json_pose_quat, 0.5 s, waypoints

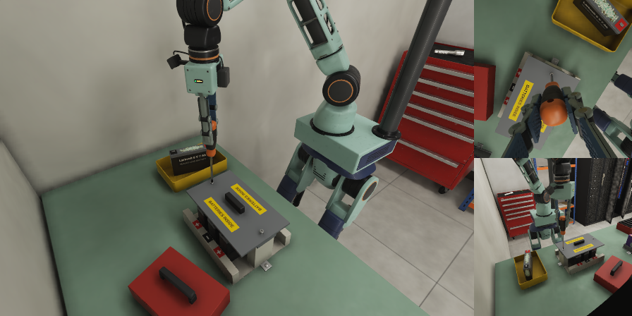R 491 -26 285, -1 0 -100, -71 -71 1, 31. Base. Camera 747 485 636, -44 -66 -61, -83 55 0
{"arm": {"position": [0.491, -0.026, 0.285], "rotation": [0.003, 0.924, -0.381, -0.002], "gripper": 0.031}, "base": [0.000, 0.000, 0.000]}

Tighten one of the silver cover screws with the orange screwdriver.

{"arm": {"position": [0.494, -0.023, 0.282], "rotation": [0.003, 0.730, -0.683, -0.004], "gripper": 0.000}}
